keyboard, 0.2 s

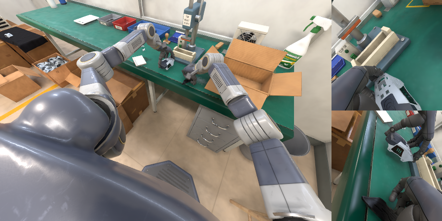R 144 477 541, 12 98 13, -56 -4 83, 26, tips 16 19 107, 16 76 108, 7 43 75, -10 40 66, -21 39 60. L 0 442 677, 0 100 0, -75 0 -67, 96, tips 15 8 123, 22 -116 119, 3 -108 124, -12 -65 121, -29 -73 110. Camera 480, 0 83 55, 100 0 0

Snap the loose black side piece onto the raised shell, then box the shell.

R> f1 L> x6
